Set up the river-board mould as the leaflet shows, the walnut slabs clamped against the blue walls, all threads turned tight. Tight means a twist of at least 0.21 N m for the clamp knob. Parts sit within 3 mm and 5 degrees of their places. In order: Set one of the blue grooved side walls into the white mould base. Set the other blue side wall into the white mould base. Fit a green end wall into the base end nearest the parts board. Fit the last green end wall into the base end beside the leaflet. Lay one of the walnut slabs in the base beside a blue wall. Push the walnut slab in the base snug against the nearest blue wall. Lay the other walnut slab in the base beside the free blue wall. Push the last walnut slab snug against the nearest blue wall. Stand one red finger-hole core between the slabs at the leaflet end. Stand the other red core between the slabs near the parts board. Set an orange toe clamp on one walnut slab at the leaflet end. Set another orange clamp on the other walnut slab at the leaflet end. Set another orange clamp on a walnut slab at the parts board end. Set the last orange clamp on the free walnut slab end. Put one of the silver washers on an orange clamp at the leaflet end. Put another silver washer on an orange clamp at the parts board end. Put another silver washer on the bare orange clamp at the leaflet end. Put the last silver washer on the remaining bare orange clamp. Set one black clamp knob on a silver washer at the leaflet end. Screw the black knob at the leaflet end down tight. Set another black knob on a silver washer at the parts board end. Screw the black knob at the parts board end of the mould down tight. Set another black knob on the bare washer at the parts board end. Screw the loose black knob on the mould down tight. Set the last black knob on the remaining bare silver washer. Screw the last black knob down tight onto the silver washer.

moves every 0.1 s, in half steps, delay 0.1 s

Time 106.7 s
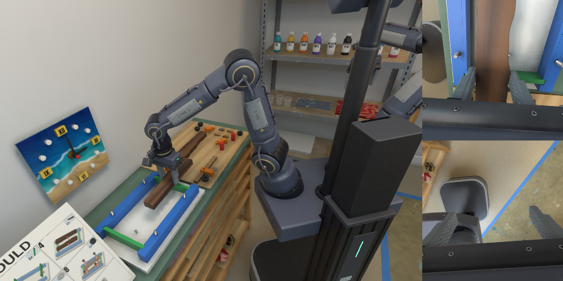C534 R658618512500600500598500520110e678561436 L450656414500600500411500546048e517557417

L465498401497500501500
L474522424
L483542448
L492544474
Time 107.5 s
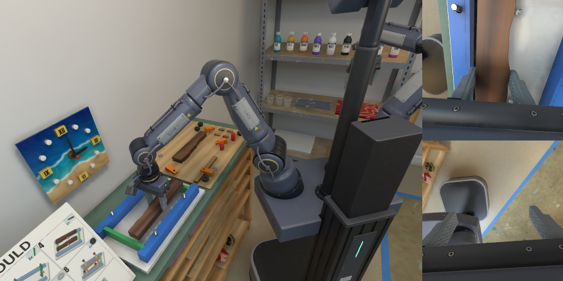C534 R658618512500600500598500520110e678561436 L443664394500600499411500546048e502564423

hold
hold
hold
L502496501
hold
L502498501
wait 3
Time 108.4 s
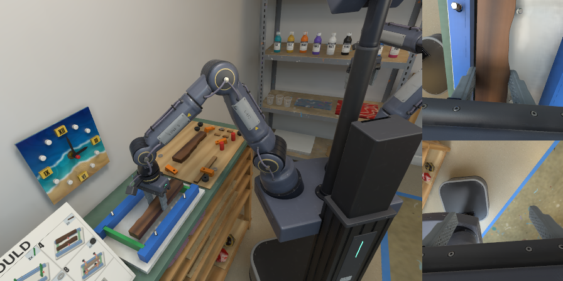C534 R658618512500600500598500520110e678561436 L443664394500600499411500546048e502563423

L502502501
L500508500
L500510500
L501510498
L503510499
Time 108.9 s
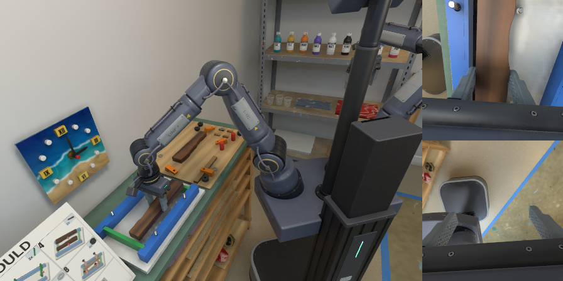C534 R658618512500600500598500520110e678561436 L443666394500600499411500546048e501564423

L503510499
L503508499
L501508498
L500510500
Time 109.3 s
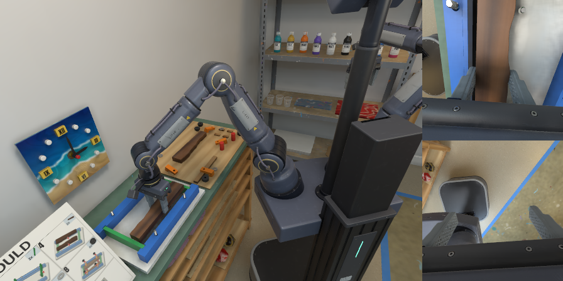C534 R658618512500600500598500520110e678561436 L443668394500600499411500546048e500565424

L500510500
L502510501e494504493
L503510499
L501508498
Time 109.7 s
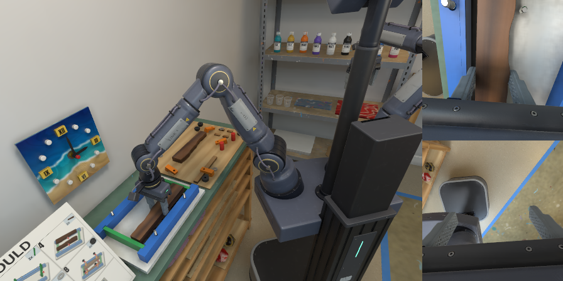C534 R658618512500600500598500520110e678561436 L443671394500600499411500546048e499566423

L500508500
L502510501
L503510499
L503510499
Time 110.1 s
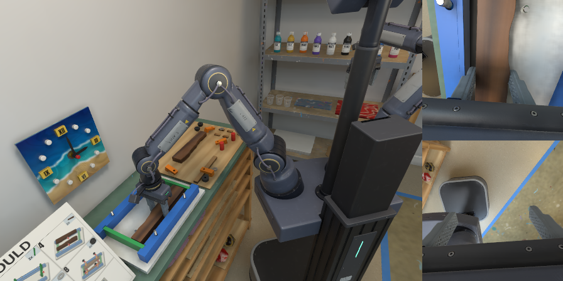C534 R658618512500600500598500520110e678561436 L443673394500600499411500546048e497566423

L501510498
L502510501
hold
hold
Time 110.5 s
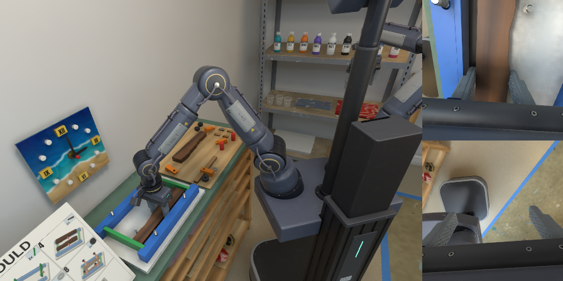C534 R658618512500600500598500520110e678561436 L443676394500600499411500546048e496567423

L501500498501500498500
hold
hold
L502502501500500500510
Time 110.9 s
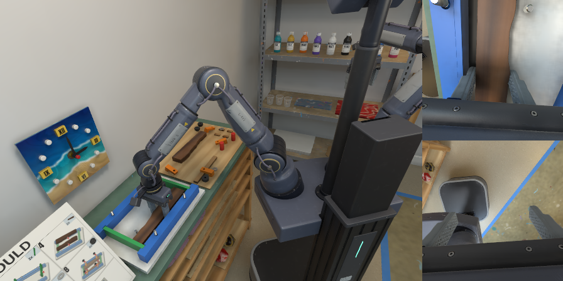C534 R658618512500600500598500520110e678561436 L443676394500600500411500545048e496568423

L502502501500500500504
hold
hold
hold
L501498498
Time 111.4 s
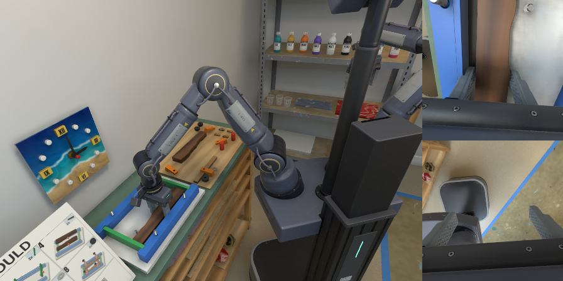C534 R658618512500600500598500520110e678561436 L443676394500600500411500546052e496568423

L501494498
L501480498
L500468500
L500464500
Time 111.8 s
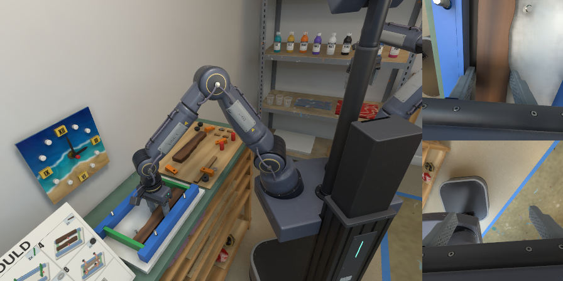C534 R658618512500600500598500520110e678561436 L443674394500600499411500545052e496567423

L500470500
L500482500
hold
hold
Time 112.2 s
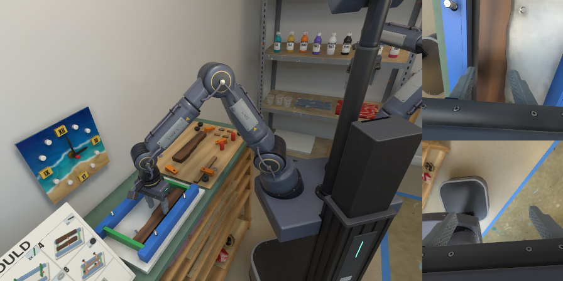C534 R658618512500600500598500520110e678561436 L443669394500600500411500545052e500565423

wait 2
L505498498502500501540
L508498497502500501540
L514496493500500500540
L519496489500500500540
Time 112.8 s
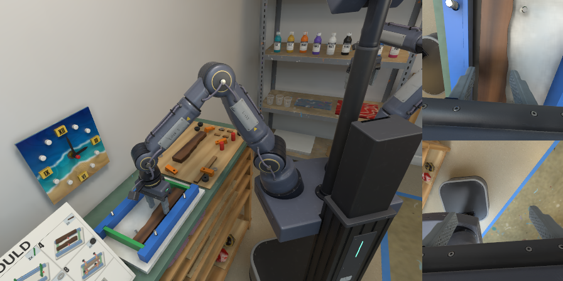C534 R658618512500600500598500520110e678561436 L443669394500600500411500546052e500565423

L524498487500500500540
L524502487500500500529
L518510491
L510520494
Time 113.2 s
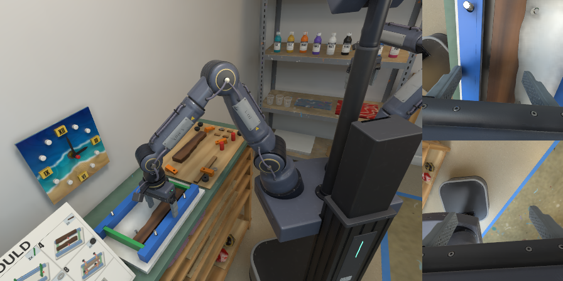C534 R658618512500600500598500520110e678561436 L447669392500600500411500546099e503563422

L504526497
L502526501
L500520500
L500514500
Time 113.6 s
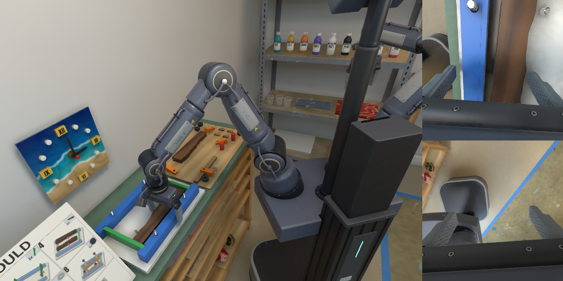C534 R658618512500600500598500520110e678561436 L449674391500600500411500546110e500565422

hold
hold
hold
L504498497500500500460
L506498496500500500460
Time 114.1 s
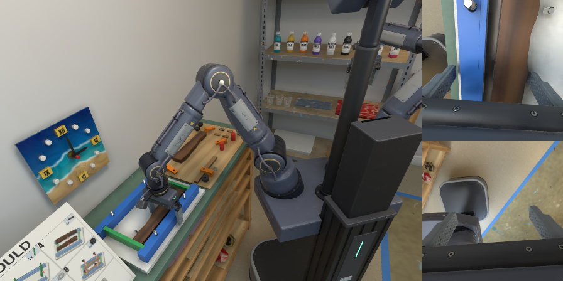C534 R658618512500600500598500520110e678561436 L449675391500600500411500546110e499566422

L505500498500500500460
hold
L502500501500500500460
L503498499500500500460
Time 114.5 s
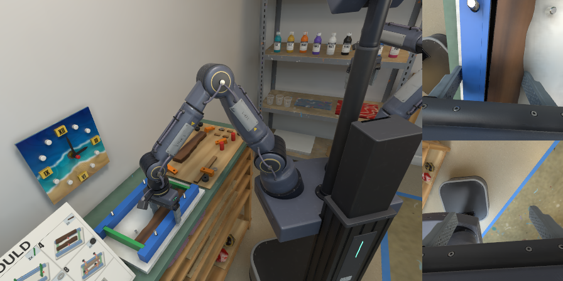C534 R658618512500600500598500520110e678561436 L449675391500600500411500546081e499565422

L500498500500500500460
L500498500500500500460
L500498500500500500460
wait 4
L503498499500500500510
L503498499500500500508
hold
hold
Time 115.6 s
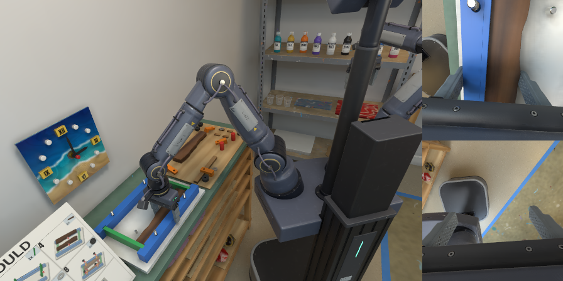C534 R658618512500600500598500520110e678561436 L449675391500600500411500546078e499565422

hold
hold
L500496500
L500482500
L500466500
